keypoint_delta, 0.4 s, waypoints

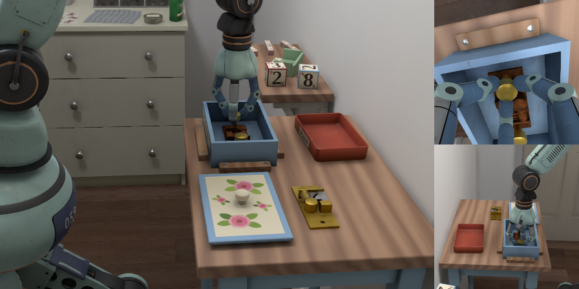R 49 494 1077, 1 100 0, 82 -1 -58, 20, tips 0 -17 146, 15 9 146, -17 9 146. Base. Camera 541, 1 47 88, 100 -2 0

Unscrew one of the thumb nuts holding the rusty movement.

R501500500484499478513499520t500496500i504502500m496502500 B500500500
